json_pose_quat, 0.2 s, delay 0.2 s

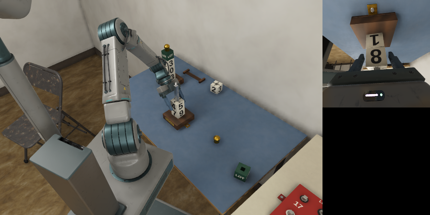R 490 13 105, -26 -56 -79, 91 -41 0, 72. Base. Camera -317 -431 985, 60 40 -69, 47 -88 -10
{"arm": {"position": [0.490, 0.013, 0.105], "rotation": [0.176, 0.794, 0.512, -0.275], "gripper": 0.072}, "base": [0.000, 0.000, 0.000]}

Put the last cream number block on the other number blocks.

{"arm": {"position": [0.504, 0.043, 0.151], "rotation": [0.179, 0.789, 0.521, -0.273], "gripper": 0.078}}
